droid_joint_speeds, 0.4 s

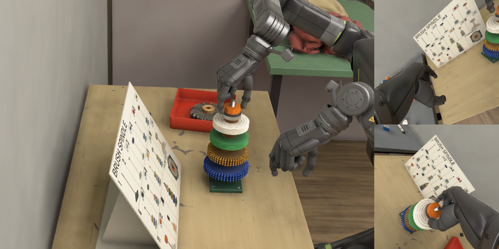R joints 124 14 -90 98 -98 74 -117, 490 73 238, -1 -1 -100, 90 43 -1, 33, tips 15 14 125, 15 82 126, 6 44 72, -10 41 63, -22 39 58. L joints 68 87 -23 127 87 -90 38, 394 364 242, 0 0 -100, -100 0 0, 36, tips 15 -12 124, 15 -81 125, 6 -44 74, -10 -40 66, -22 -39 59. Torso joints 174. Base. Camera 724 1479 1027, -7 -85 -51, -100 5 6

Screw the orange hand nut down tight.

[-0.23, 0.13, 0.20, -0.13, 0.36, -0.26, -1.23, 0.91, 0.001, 0.024, -0.005, 0.002, -0.029, -0.006, 0.000, 0.000, -0.003, 0.000, 0.000, 0.000, 0.000, 0.000, -0.003, 0.00, 0.01, 0.00, 0.00, 0.01, 0.01, 0.00, 0.63, 0.000, 0.000, 0.000, 0.000, 0.000, 0.000, 0.000, 0.000, 0.000, 0.000, 0.000, 0.000, 0.000, 0.000, 0.000, 0.000, 0.000, 0.000, 0.000]
